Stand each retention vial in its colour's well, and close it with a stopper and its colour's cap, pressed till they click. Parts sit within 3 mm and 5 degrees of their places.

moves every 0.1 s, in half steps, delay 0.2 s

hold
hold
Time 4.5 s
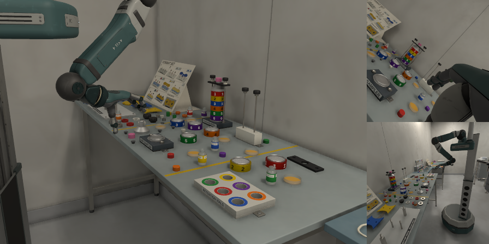C515 R456565500530588536564453561096t515488623i524605624m506606625e468469507

Ri501500500
Ri502500500m501500500
Rm502500500
Rm502500500
hold
Ri501500500
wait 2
B500500503
B500500512
B500500524
B500500537
B500500547
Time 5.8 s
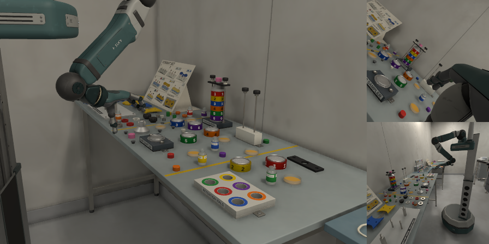C515 R454565502529588537562453563096t515488623i524605624m506606625e466469509

R498500501 B500500558
B500500566
B500500573
B500500578
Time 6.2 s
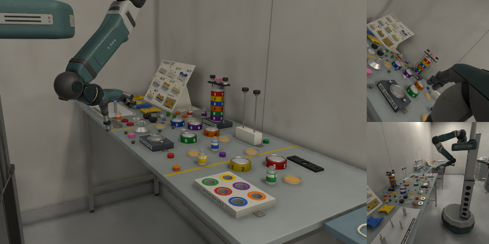C515 R446565510524588540553454571096t515488623i524605624m506606625e459469516

B500500581
R500500500500500500500 B500500582
B500500582
B500500579
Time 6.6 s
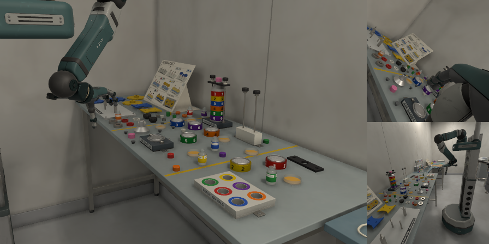C515 R430565519514588545536454581096t515488623i524605624m506606625e441469529

B500500575
B500500569
B500500561
B500500551
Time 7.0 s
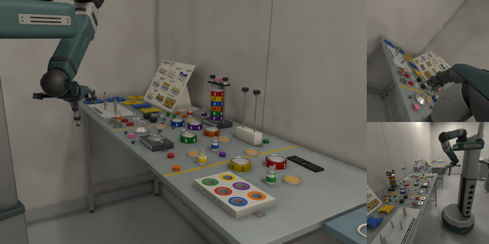C515 R410565526503588547515454587096t515488623i524605624m506606625e416469538

B500500541
B500500529
R502500498 B500500517
B502500506
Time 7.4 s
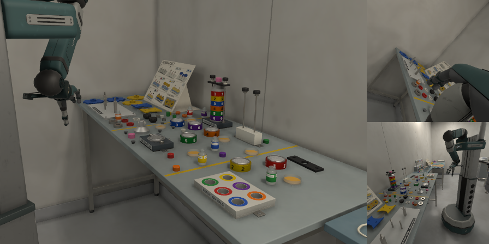C515 R400565527497588547504454588096t515488623i524605624m506606625e404469540

B509500502
B520500503
B533500505
B545500507
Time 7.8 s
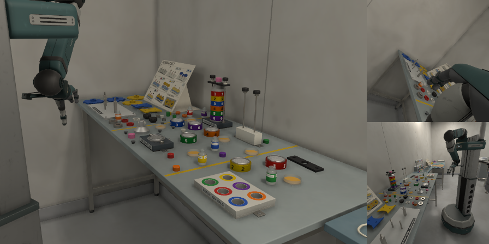C515 R401565529497588547503453588096t515488623i524605624m506606625e405469543

B554500509
B562501511
B566501512
B569501511
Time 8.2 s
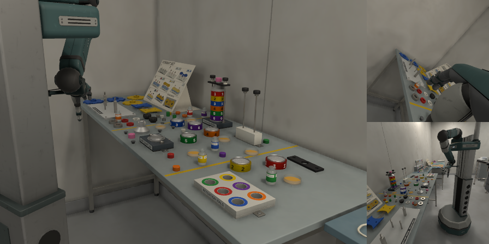C515 R411565547495588547501453588096t515488623i524605624m506606625e415469560

R502500502 B568501510
B566501511
B561501510
B553500508
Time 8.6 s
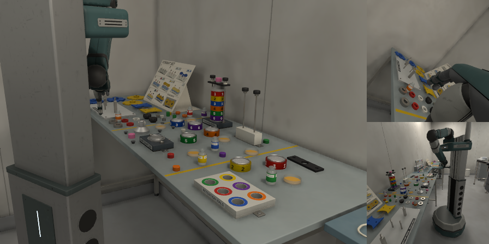C515 R422565568494588546498454589096t515488623i524605624m506606625e424469578

B544500506
B532500505
B521500505
hold
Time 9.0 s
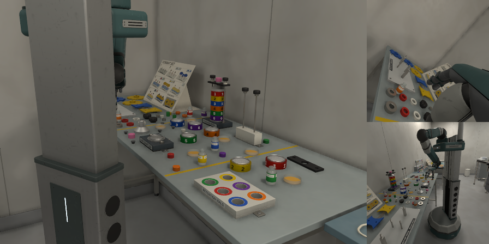C515 R432565587493589546496454589096t515488623i524605624m506606625e435469600

hold
hold
hold
hold
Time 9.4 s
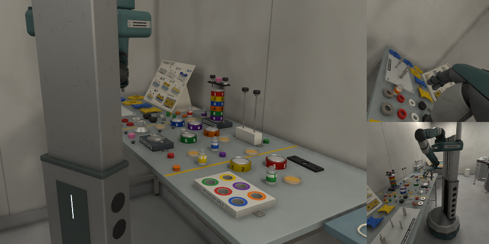C515 R433565588493588546496453588096t515488623i524605624m506606625e436469601

hold
hold
R504500498500502500500t500501500i500499500m500499500
R528502502498512500500t500511501i500485501m500488500
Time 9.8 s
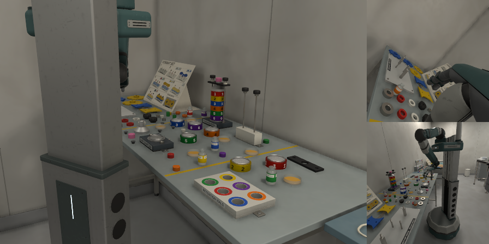C515 R433565588493588546496454588096t515488623i524605624m506606625e436469601

R554504507496522500500t500513501i500485501
R578504509494530499500t500514501i500487500m500488500
R590506508494536499500t500513500i500489500m500488500
R596506506494538501500t500513500i500488500m500488500
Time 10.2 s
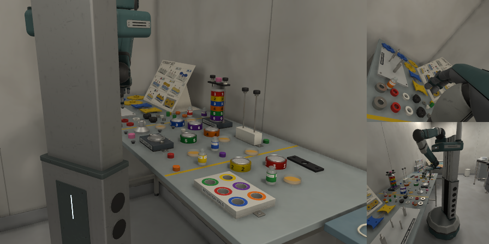C515 R440566589498589545505455589079t515499624i524591625m506595625e442469602

R600506503492538501500t500512500i500489500m500488500
R603506497492538501500t500504500i500495500m500494500
R603508489492538501500t500503500i500497500m500495500
R604508481492538501500t500503500m500496500
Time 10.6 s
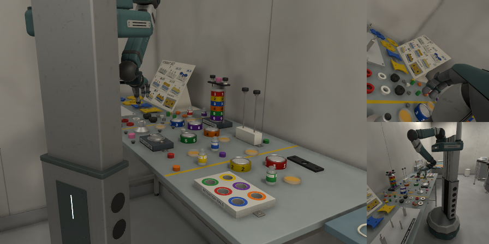C515 R460567590508592539529460587051t515514625i524578625m506581625e464464600

R603508475492538501500t500499500m500499500
R601510467494538503500t500507499i500496499m500496499
R600510461494538503500t500501500i500499500m500499500
R599510450494538503500t500508499i500497500m500496499
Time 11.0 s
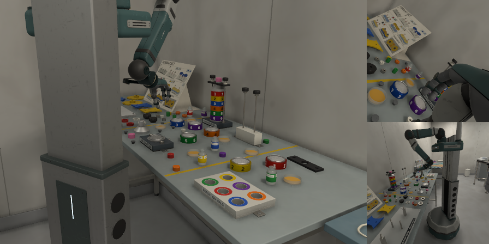C515 R481569586516594531552465578047t515515625i524576625m506578625e486459592

R595510442492538503500t500499500i500502500m500501500
R590510434494538505500i500502500m500501500
R587510427494538505500
R581510421494538505500
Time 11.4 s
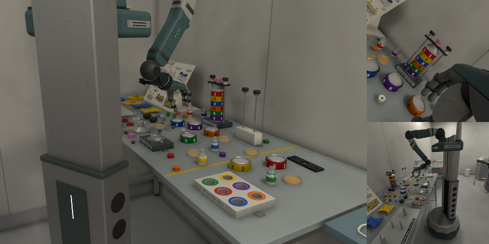C515 R503572574521596521575471560041t515519624i524575625m506576625e508454573

R576510414494538505500
R570510408495538506500
R564510405495538506500
R561510401495536508500
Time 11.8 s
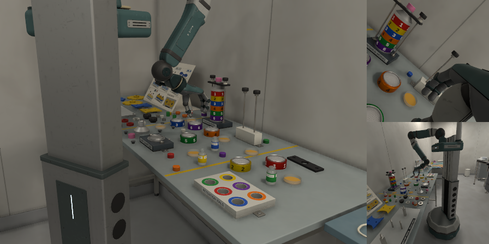C515 R516574559521597513588476541043t515518624i524576625m506576625e518452559

R559510399495536508500
R557510399497534508500
R557510399497534508500
R557510399497532508500
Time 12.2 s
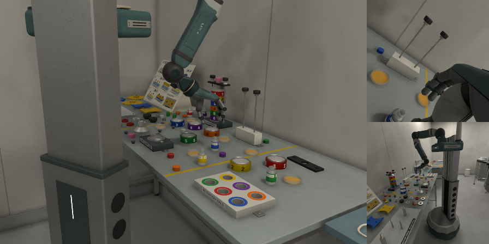C515 R529576539518598505597482518043t515518624i524576625m506576625e526449537

R557510397497530508500
R557508399499528508500
R557508397499528508500
R555510396499526508500
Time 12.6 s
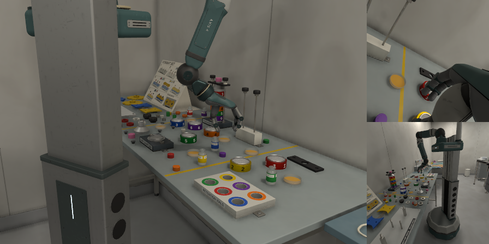C515 R542579516512599500599488493043t515518624i524576625m506576625e528444513

R555510396499524508500
R557510397499522508500
R555510396499520508500
R555514398501518508500
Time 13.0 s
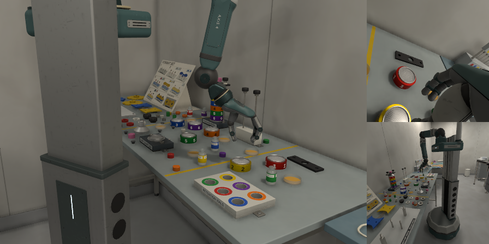C515 R553581496506600499597494476043t515518624i524576625m506576625e526442498

R553518402501516508500
R541526423501512506500
R527530446500508502500
R510522473500504500500
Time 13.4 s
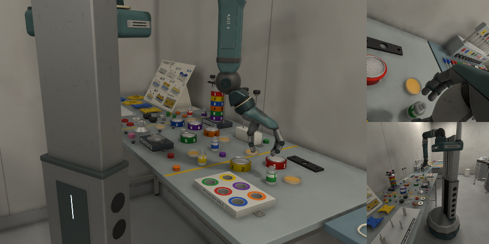C515 R564585477500600500594500465043t515518624i524576625m506576625e523445488

R503508488
hold
R500500500500500500500
hold
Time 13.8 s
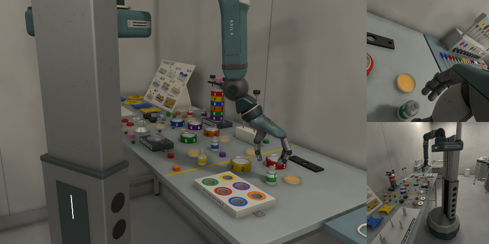C515 R565588474500600500593500463043t515518624i524576625m506576625e523448486

hold
R508512501
R514528499t500504500i500496500m500496500
R512540499i500498500m500499500
R506544501i500497500m500497500
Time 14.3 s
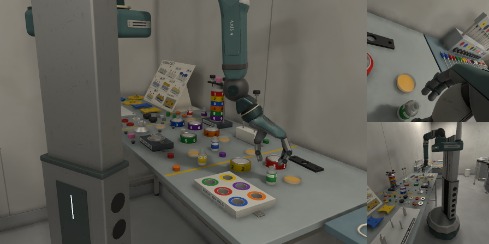C515 R566589474500600500593500463043t515518624i524576625m506576625e523451487

R500538502t500503500
R498528502t500501500
R500514500t500503500i500499500
Rt500499500i500501500m500501500
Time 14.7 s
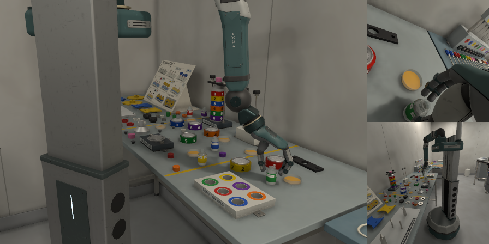C515 R567597474500600500593501464036t515522624i524573625m506573625e523458487

Ri500499500m500499500
Rt500504500i500496500m500496500
Rt500504500
Rt500504500i500496500m500496500
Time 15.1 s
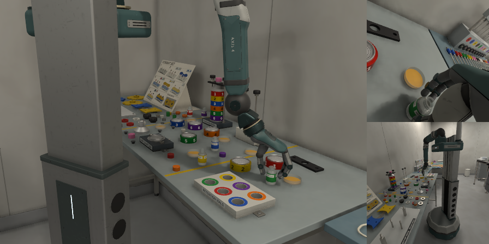C515 R567599474500600500593500464034t515523624i524571625m506571625e523460487

Rt500503500i500496500m500496500
Rt500503500i500495500m500496500
Rt500499500i500501500m500496500
Rt499500500i500499500m501500500
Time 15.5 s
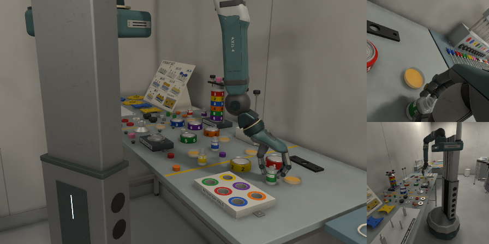C515 R567599474500600500593500464026t515526624i524567626m506567625e523460487

Rt500505499i499497499m500499499
Rt501509498i499495499m500498499
Rt501507498i499497499
Rt501507498i500496499
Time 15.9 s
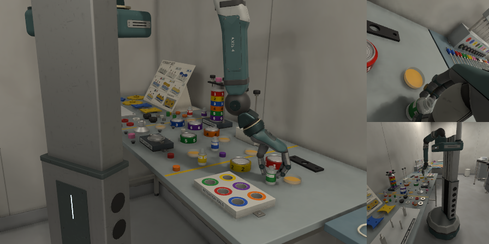C515 R567599474500600500593500464025t515527624i524566625m506566625e523460487

Rt501507499
Rm500497499
hold
hold
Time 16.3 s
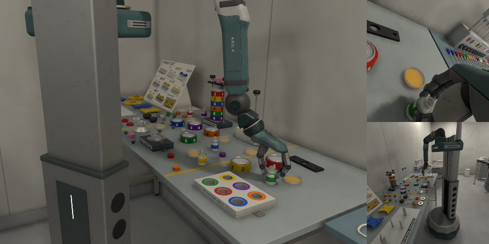C515 R567599474500600500593500464024t515527624i524566625m506566625e523460487

R500472500t501508498
R496444500i499495499
R480420496500502500500m500496499
R459416492500504500500t501509498
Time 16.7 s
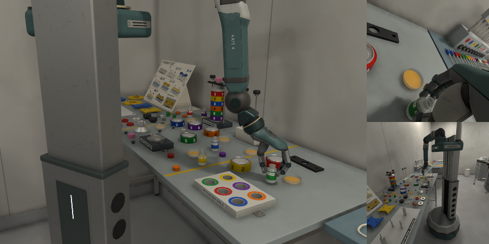C515 R567595474500600500593500464024t515527624i524566625m506566625e523458487

R433430486500508500500i499494499
R409456482500512500500
R395482479500516500500
R393494479500516502500
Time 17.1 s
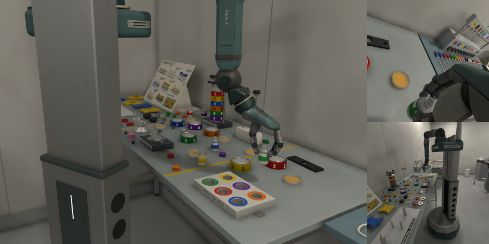C515 R555579471501600500591499459024t515527624i524566626m506566625e520439483

R393502479500518502500
R393506479500520502500
R399520479500520500500
R411534480500518500500
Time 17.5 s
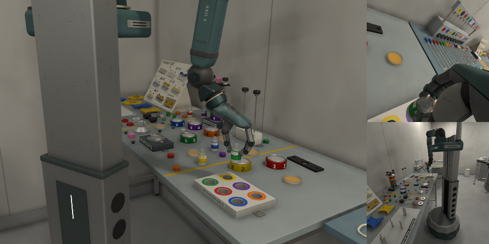C515 R533579467500600500585500447024t515527624i524566626m506566625e515439474

R441540487500512502500
R471538491500506502500
R490524497
R496510500
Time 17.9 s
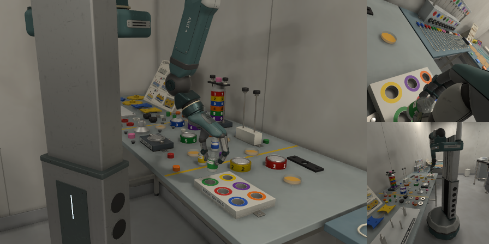C515 R520586465500600500580500440024t515527624i524566626m506566625e512448467

hold
hold
R500512498
R500526498
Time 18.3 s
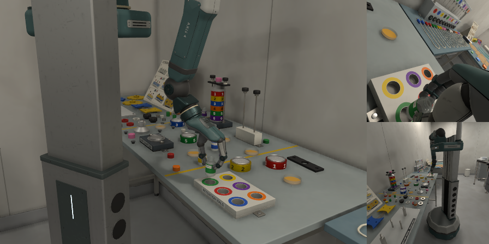C515 R520587464500600500580500440024t515527624i524566626m506566625e511449466

R500534500
R500532500
R498532500
R500530500t502507499i499496499m500497499
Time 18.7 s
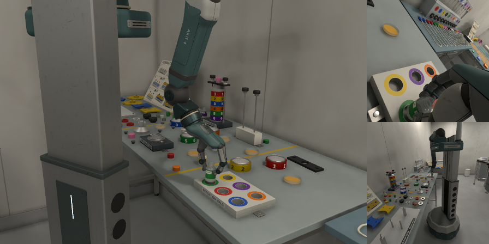C515 R520593464500600500580500440024t515527624i524566626m506566625e511453466

R500520500t501502500i500499500m500499500
Rt500499500i500501500m500501500
Rt500497500i500504500m500504500
Rt500495500i500505500m500506500
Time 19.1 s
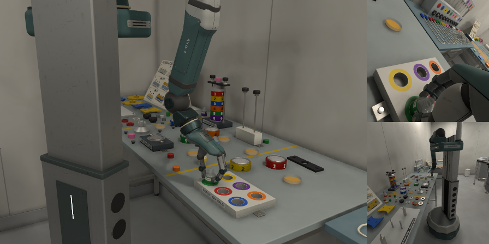C515 R520597464500600500580500440025t516526625i524567626m506566625e511459466

Ri500505500
hold
Ri500501500
hold
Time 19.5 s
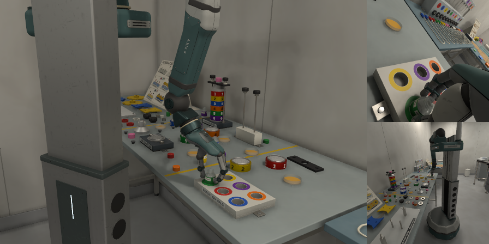C515 R520598464500600500580500440036t515522625i524572626m507572625e511459466

hold
R500470502
R501440510500498500500t500496500i500504500m500504500
R506430543500488500500
R511440577500478500500
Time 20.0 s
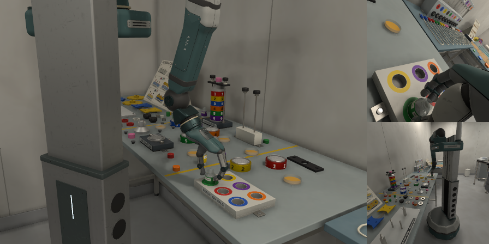C515 R520592465500600500580500440037t515521625i524573626m507573625e512453466

R515462602500470500500
R518484614502466502500
R516496620502462502500
R513498622502460500500
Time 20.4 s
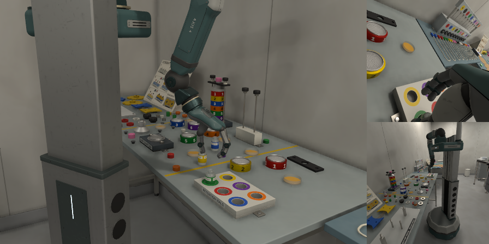C515 R522583480500600500589500453043t515518625i524576626m507576625e517446475

R509500623502460500500
R507502623502460500500
R506502621502460502500
R502500619502460502500
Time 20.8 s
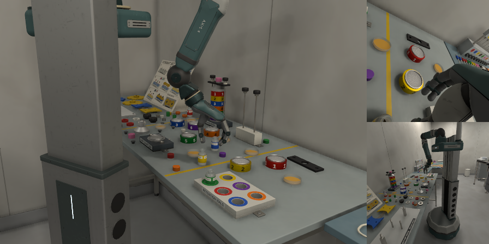C515 R525583507499600500599501483044t515518625i524576626m507576625e527447503

R500500620502460500500
R498500620500460500500
R495500622500460500500
R495500622500460502500
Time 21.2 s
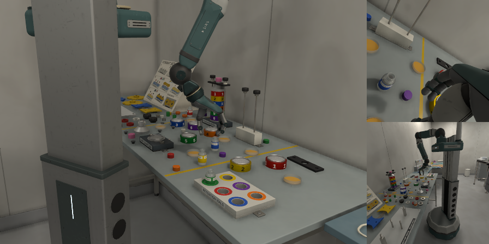C515 R525583528498600500600502508044t515518625i524576626m507576625e528447521

R493500624502460502500
R491500624502462502500
R487500623502464500500
R487500623500466500500
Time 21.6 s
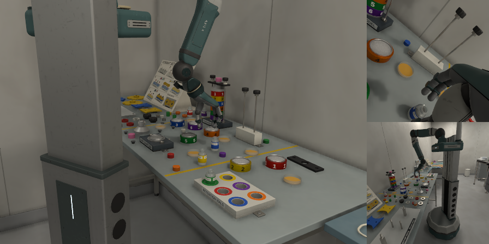C515 R524583552497600498593503536044t515518625i524576626m507576625e524445545

R487498623500468502500
R485498623500470502500
R485498621500472500500
R483500621500472500500
